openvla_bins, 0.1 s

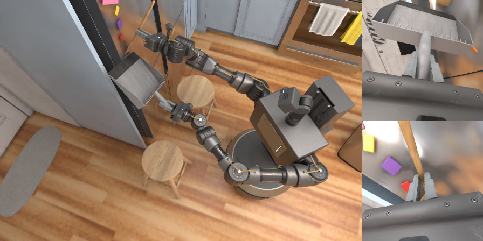R -189 -403 1189, -81 -52 27, 52 -42 75, 10. L -94 -92 1324, -88 -48 3, 36 -61 71, 22. Camera 2205, -5 -41 -91

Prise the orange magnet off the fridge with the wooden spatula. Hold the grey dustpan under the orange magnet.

131 129 127 128 128 128 0 128 128 128 128 128 128 1
